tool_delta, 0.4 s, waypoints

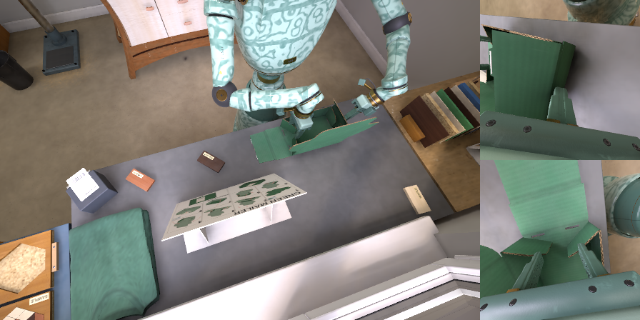R 233 793 456, 0 100 -2, -27 2 96, 61. L 461 803 515, -52 84 -16, 80 54 24, 0. Base. Camera 872, 0 93 37, 100 0 0

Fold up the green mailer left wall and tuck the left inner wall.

R502499510499500500501 L499497503502500500501 B500500500
